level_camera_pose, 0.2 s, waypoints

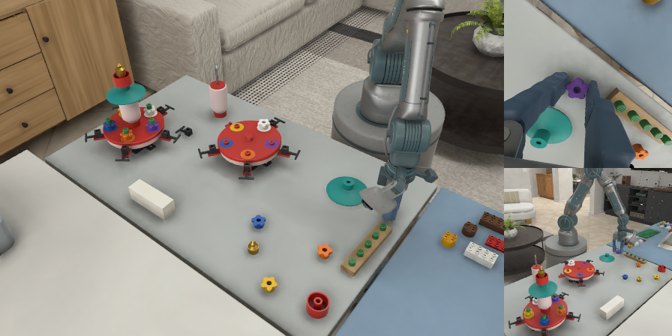R 319 874 789, 0 100 0, -35 0 -94, 34. Base. Camera 1640, -2 67 74, 100 3 0
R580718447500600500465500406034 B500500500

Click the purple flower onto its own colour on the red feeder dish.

R579717447500600500465500406000
